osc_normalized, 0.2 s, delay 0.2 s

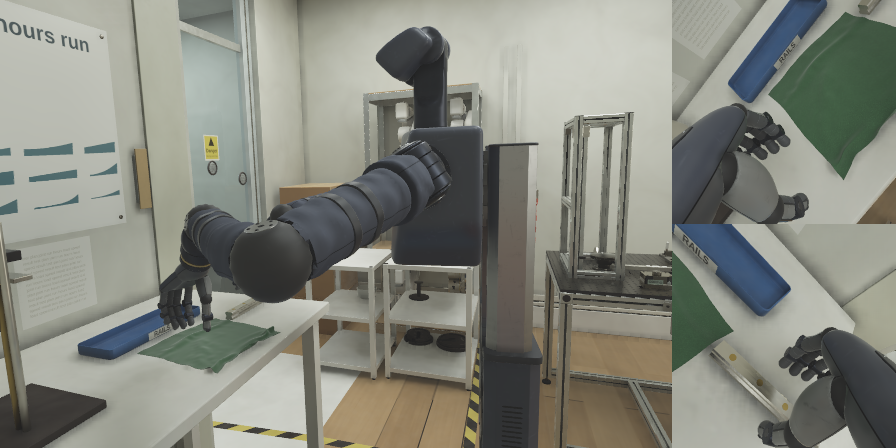R 570 -144 76, 0 0 -100, 100 8 0, 60, tips 15 9 124, 21 85 126, 4 84 126, -13 85 122, -28 87 109. L 495 245 115, -9 4 -100, -90 43 10, 53, tips 15 -13 124, 21 -81 125, 4 -81 125, -13 -81 122, -28 -83 109. Base. Camera 1 976 421, 26 -95 -14, -97 -26 -4

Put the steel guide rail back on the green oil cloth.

[0.008, -0.010, -0.005, 0.000, 0.000, 0.000, -0.24, 0.000, 0.000, 0.000, 0.000, 0.000, 0.000, 0.000, 0.000, 0.000, 0.000, 0.000, 0.000, 0.000, 0.000, 0.000, 0.000, 0.000, 0.000, 0.000, 0.000, 0.000, -0.11, 0.000, 0.000, 0.000, 0.000, 0.000, 0.000, 0.000, 0.000, 0.000, 0.000, 0.000, 0.000, 0.000, 0.000, 0.000, 0.000, 0.000, 0.000]
